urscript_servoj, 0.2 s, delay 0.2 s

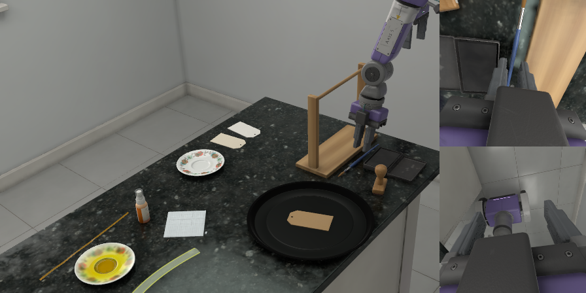R joints -4 34 0 98 -25 52 20, 485 -174 164, 0 0 -100, 0 -100 0, 94. L joints -4 33 -39 125 -22 12 84, 352 379 56, 6 17 -98, 100 0 6, 20. Torso joints 329. Camera -373 1650 940, 62 -60 -51, -73 -68 -9
servoj([-0.0654, 0.5936, -0.0073, 1.7080, -0.4429, 0.9107, 0.3455]) # right
rq_move(0) # right
servoj([-0.0710, 0.5717, -0.6837, 2.1739, -0.3891, 0.2082, 1.4643]) # left
rq_move(201) # left
set_torso([0.329])

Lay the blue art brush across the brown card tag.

servoj([-0.0627, 0.5897, -0.6750, 2.1706, -0.3837, 0.1928, 1.4650]) # left
